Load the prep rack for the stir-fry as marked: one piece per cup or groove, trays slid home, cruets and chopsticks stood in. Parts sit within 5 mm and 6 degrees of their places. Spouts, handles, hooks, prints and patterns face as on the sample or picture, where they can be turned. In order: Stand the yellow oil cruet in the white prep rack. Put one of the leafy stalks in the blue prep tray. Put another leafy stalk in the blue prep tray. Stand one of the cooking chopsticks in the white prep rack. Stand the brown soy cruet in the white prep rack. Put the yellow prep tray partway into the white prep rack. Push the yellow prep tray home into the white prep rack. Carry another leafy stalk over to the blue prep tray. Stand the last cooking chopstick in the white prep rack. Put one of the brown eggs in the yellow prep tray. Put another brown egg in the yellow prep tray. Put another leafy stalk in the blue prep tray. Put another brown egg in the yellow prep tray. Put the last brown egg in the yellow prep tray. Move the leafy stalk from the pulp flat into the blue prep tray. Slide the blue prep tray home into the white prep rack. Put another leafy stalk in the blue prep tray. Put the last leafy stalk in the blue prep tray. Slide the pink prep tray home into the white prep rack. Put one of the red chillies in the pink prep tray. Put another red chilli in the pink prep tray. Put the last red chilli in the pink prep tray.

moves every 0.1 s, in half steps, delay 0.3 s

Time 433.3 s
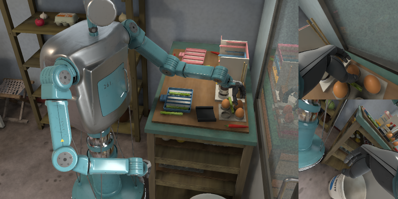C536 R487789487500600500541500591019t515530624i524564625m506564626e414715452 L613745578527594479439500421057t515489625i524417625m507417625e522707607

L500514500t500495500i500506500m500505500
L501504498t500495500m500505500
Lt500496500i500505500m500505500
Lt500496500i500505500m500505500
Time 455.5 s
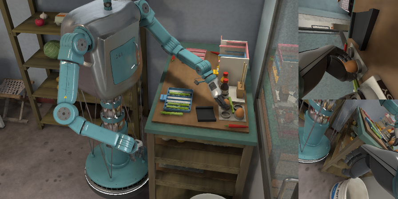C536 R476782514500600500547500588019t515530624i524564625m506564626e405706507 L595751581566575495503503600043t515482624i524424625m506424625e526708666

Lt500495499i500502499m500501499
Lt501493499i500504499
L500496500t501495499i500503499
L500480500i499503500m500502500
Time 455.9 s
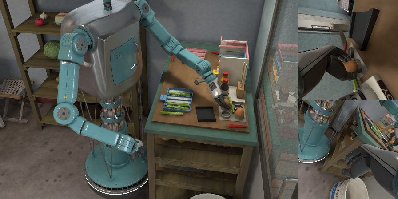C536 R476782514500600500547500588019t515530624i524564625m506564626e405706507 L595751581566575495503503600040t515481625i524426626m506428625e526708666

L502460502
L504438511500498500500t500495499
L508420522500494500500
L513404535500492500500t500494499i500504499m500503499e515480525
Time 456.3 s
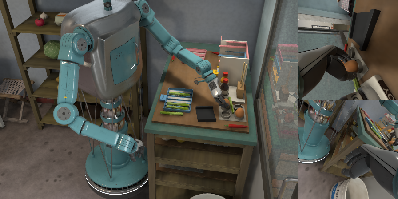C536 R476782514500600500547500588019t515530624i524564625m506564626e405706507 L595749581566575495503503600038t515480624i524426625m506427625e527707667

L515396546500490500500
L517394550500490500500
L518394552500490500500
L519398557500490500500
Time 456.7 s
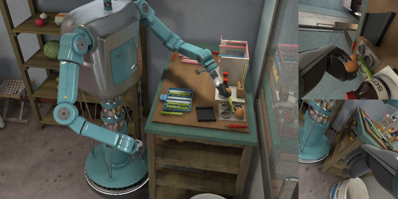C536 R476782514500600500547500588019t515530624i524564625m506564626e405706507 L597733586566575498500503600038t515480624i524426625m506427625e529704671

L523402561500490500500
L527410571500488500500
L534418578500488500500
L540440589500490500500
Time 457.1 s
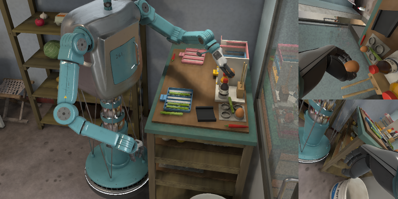C536 R476782514500600500547500588019t515530624i524564625m506564626e405706507 L601710598566575503492504600038t515480624i524427625m506428625e535695679

L546464599500490500500e492464551
L549494601500488500500e482476549
L549522601500488500500e474484548
L544548596500488500500e469496543
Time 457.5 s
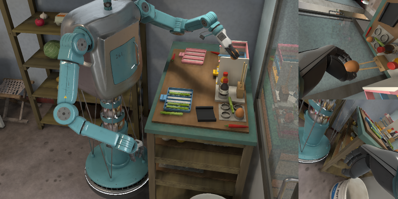C536 R476782514500600500547500588019t515530624i524564625m506564626e405706507 L607693615566575508484504599038t515480624i524427625m506428625e538685689

L538566589500488500500
L529582579502490500500
L523590572502490500500
L518598565500488500500
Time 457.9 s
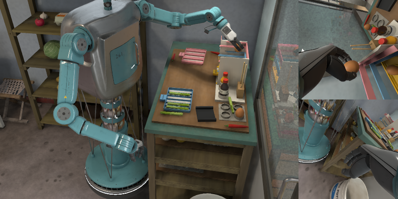C536 R476782514500600500547500588019t515530624i524564625m506564626e405706507 L618696637564575513476504597038t515480624i524427625m506428625e532682699

L517602560500488498500
L517604556500490500500
L519602551500490500500
L519588538502492500500
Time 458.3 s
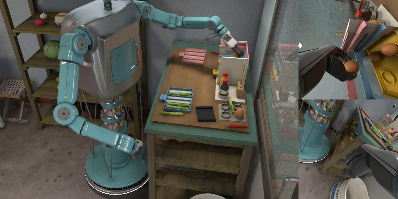C536 R476782514500600500547500588019t515530624i524564625m506564626e405706507 L623716653563576518468504595038t515480624i524427625m506428625e526685703

L516570523502494500500
L510550510
L504536503
L500518500
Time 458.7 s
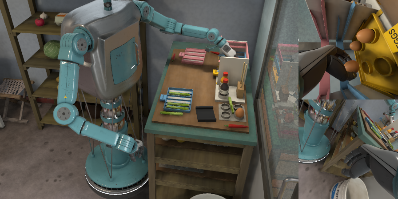C536 R476782514500600500547500588019t515530624i524564625m506564626e405706507 L627737664561576523462504592038t515480624i524427625m506428625e524691700

hold
hold
L498500500
Lt500495500i499503500m500502500
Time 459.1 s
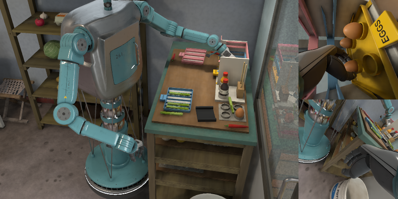C536 R476782514500600500547500588019t515530624i524564625m506564626e405706507 L628745666561575524460503592038t515480624i524427625m506428625e524694697

L498500500t500498500i500501500m500501500
Lt500501500i500499500m500499500
Lt500501500i500499500m500499500
Lt500502500i500498500m500498500
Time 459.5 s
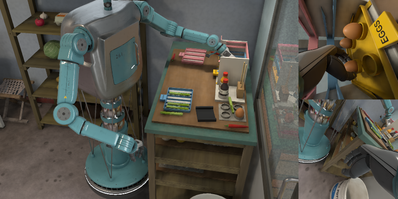C536 R476782514500600500547500588019t515530624i524564625m506564626e405706507 L628745666561575524460503592038t515480624i524427625m506427625e524694697

Lt500502500i500497500m500497500
Lt500505500i500495500m500494500
hold
L500500500498498500500i500497500m500496500
hold
L498498500500500500500i500499500
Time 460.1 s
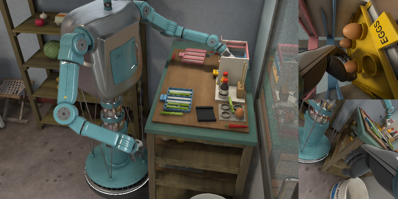C536 R476782514500600500547500588019t515530624i524564625m506564626e405706507 L628746666561575524460503592047t515484624i524422625m506422625e524694697

L489484496
L477470491e480500519
L470458486e475500522
L469446482t500503500i500497500m500497500e477494524
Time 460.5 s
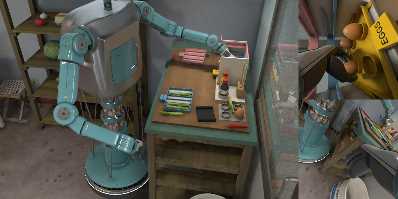C536 R476782514500600500547500588019t515530624i524564625m506564626e405706507 L628745666561576524460504592051t515486624i524420625m506420625e524694697

L470424478e485486526
L471406472500502502500e493478523
L475396471499502504500
L480396466499502504500
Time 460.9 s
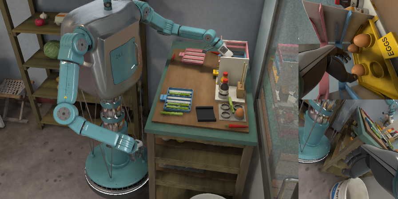C536 R476782514500600500547500588019t515530624i524564625m506564626e405706507 L621734662561575524460504592054t515488624i524419625m506419625e519693702

L484408446499504506500
L484424424496506507500
L487446410496506509500
L491466402496506509500
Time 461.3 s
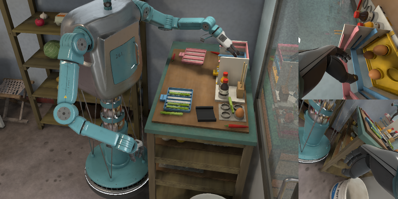C536 R476782514500600500547500588019t515530624i524564625m506564626e406706507 L616712655560577522461503592057t515489624i524417625m506417625e520687706

L490482394496508509500
L491490390498508510500
L491500388498508510500
L490512386496508509500e532526408
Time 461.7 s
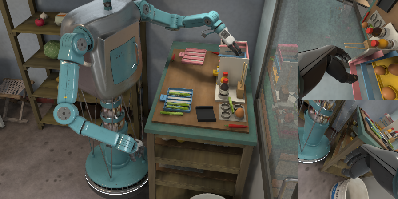C536 R476782514500600500547500588019t515530624i524564625m506564626e406706507 L613702635555581518465503594057t515489624i524417625m506417625e531684699

L489522388496508509500e522526409
L491530392498506510500
L492538395498506510500
L492546396496508509500
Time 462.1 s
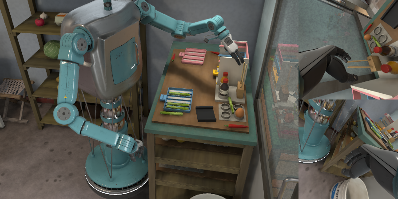C536 R476782514500600500547500588019t515530624i524564625m506564626e406706507 L611704610550586514470502595057t515489624i524417625m506417625e540688680

L493552401496508507500
L492558405498506508500
L495564409498506510500
L500572414498508510500
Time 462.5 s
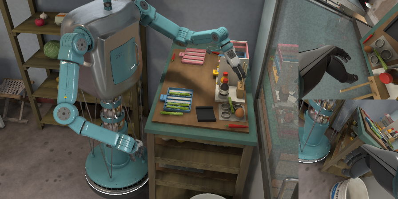C536 R476782514500600500547500588019t515530624i524564625m506564626e405706507 L609712587544589510475501597057t515489624i524417625m506417625e543692661

L508580428498508510500
L511582443498506508500
L510570467499504506500
L507552487
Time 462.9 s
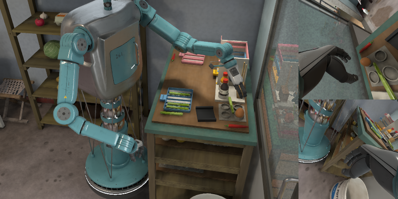C536 R476782514500600500547500588019t515530624i524564625m506564626e406706507 L608727568538592508480500598057t515489624i524417625m506417625e542692644

L505528497
L502508500498500500500
hold
hold
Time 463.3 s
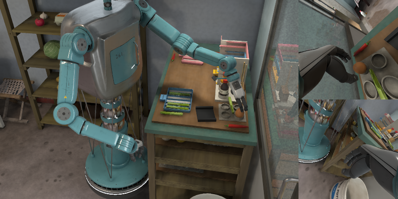C536 R476782514500600500547500588019t515530624i524564625m506564626e406706507 L610741561534594507482500598057t515489624i524417625m506417625e541689632

hold
L502514500
L502528500502500502500
L502534500
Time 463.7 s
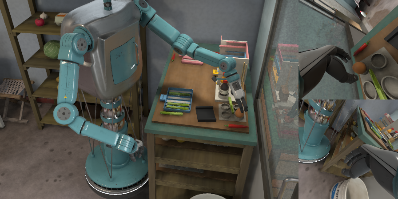C536 R476782514500600500547500588019t515530624i524564625m506564626e405706507 L610741561534594506483500598057t515489624i524417625m506417625e540689631

L502534500
L500530502
L500522500t500496500i500503500m500503500
L500514500t500494500i500505500m500505500
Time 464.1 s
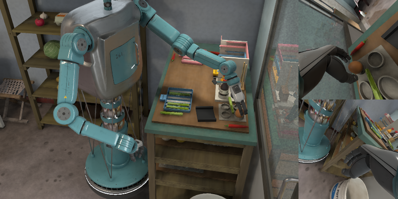C536 R476782514500600500547500588019t515530624i524564625m506564626e405706507 L610747561533594506483500598057t515489624i524417625m506417625e540688629

Li500505500
L498500500t500495500i500505500m500505500
Lt500496500i500505500m500505500
Lt500496500i500505500m500505500
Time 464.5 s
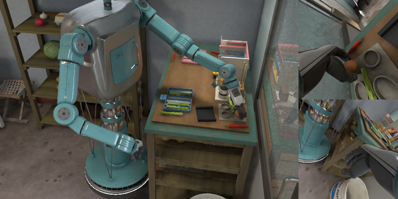C536 R476782514500600500547500588019t515530624i524564625m506564626e405706507 L610751561533594506483500598050t515485624i524421625m506420625e539687626

Lt500496500i500505500m500505500
Lt500496500i500505500m500505500
Lt500501500i500499500m500505500
Lt501496499i499501499m500501499
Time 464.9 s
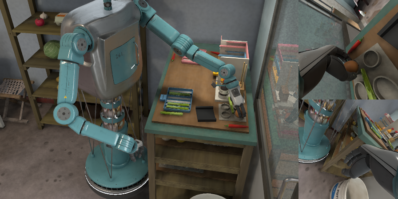C536 R476782514500600500547500588019t515530624i524564625m506564626e405706507 L610751561533594506483500598040t515481624i524426625m506426625e539688627

Lt501492499i499503499m500501499
L500498500t501494499i500502500m500500499
L500480500t500495499i500502500
L497462504i500503500m500502500
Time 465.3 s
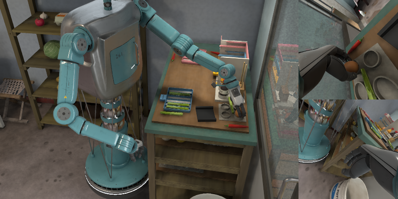C536 R476782514500600500547500588019t515530624i524564625m506564626e405706507 L610751561533594506483500598039t515481624i524427625m506428625e539688627

L486452520
L468450537500498500500
L448458557500496500500m500503499
L433468572500496500500t500494499i499504499
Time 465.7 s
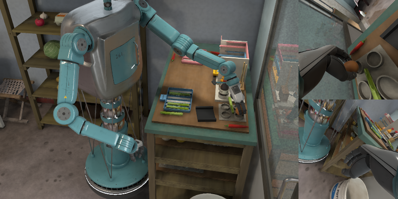C536 R476782514500600500547500588019t515530624i524564625m506564626e405706507 L609746562533594506483500598038t515480624i524427625m506427625e540689629

L425478581500496500500m500504499
L424486585500494502500t500493499m500503499
L429490590500494502500
L434492595500494502500
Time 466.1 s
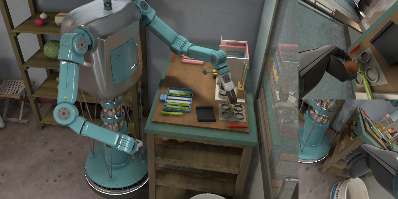C536 R476782514500600500547500588019t515530624i524564625m506564626e406706507 L598737575534594507480500598038t515480624i524427625m506428625e537699649

L445496601500492502500
L457498606500490500500
L471500608500490500500
L482502613500488502500
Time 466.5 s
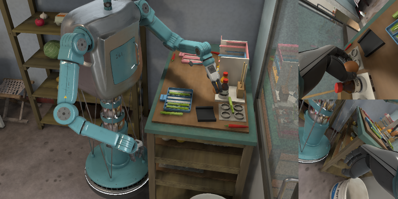C536 R476782514500600500547500588019t515530624i524564625m506564626e405706507 L582735595533594508475500597038t515480624i524427625m506428625e529704672

L494504615502488502500e456458591
L506506613502488500500
L519506612500486500500
L534504609500486500500
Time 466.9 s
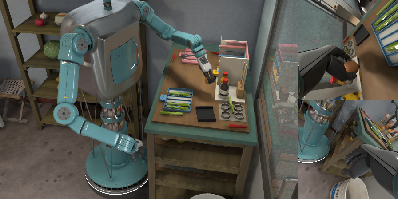C536 R476782514500600500547500588019t515530624i524564625m506564626e405706507 L577735619532594510467501595038t515480624i524427625m506428625e519699696

L550502599502486500500
L564502588502486500500
L577502576502488500500e518482503
L587502568500488498500e530488492
